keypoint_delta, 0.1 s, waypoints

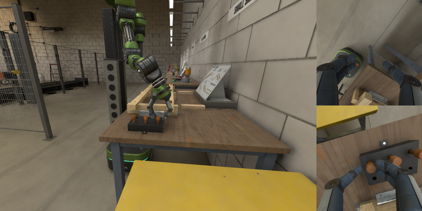R 7 230 589, -7 100 2, -96 -7 26, 30, tips 0 -24 146, 12 23 147, -12 23 146. L -178 158 1965, 0 100 0, 91 0 41, 60, tips 0 39 146, 12 -38 146, -12 -38 147. Base. Camera 306, 0 29 96, 100 -1 0

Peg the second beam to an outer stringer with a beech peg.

R499500499494499503508501498t500506500i500495500m500496501 L500501501504499502496499498t500500500i500500500m500499500 B500500500
